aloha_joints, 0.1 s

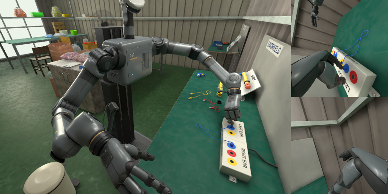R joints -14 45 31 103 -102 35 -154, 556 -455 243, 69 50 -52, 70 -64 32, 96, tips 17 -13 122, 29 106 123, 6 107 125, -18 107 121. L joints 67 56 -84 69 -39 35 68, 679 119 81, 50 -9 -86, 10 99 -4, 13, tips 16 -26 124, 25 -67 126, 6 -44 74, -13 -41 66. Torso joints 631. Base. Camera 651 -610 559, -53 67 -51, 79 62 0
[1.162, 0.970, -1.466, 1.212, -0.677, 0.617, 1.180, 0.13, 0.016, -0.026, 0.124, 0.025, -0.067, 0.126, 0.006, -0.044, 0.074, -0.013, -0.041, 0.066, -0.246, 0.789, 0.540, 1.797, -1.775, 0.610, -2.695, 1.00, 0.017, -0.013, 0.122, 0.029, 0.106, 0.123, 0.006, 0.107, 0.125, -0.018, 0.107, 0.121, 0.631, 0.000, 0.000, 0.000]

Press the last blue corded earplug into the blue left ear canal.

[1.208, 1.083, -1.501, 1.354, -0.716, 0.605, 1.300, 0.18, 0.016, -0.026, 0.124, 0.026, -0.076, 0.127, 0.006, -0.044, 0.075, -0.013, -0.041, 0.066, -0.252, 0.788, 0.545, 1.804, -1.774, 0.611, -2.693, 1.00, 0.017, -0.013, 0.122, 0.029, 0.106, 0.124, 0.006, 0.107, 0.125, -0.018, 0.107, 0.121, 0.631, 0.000, 0.000, 0.000]
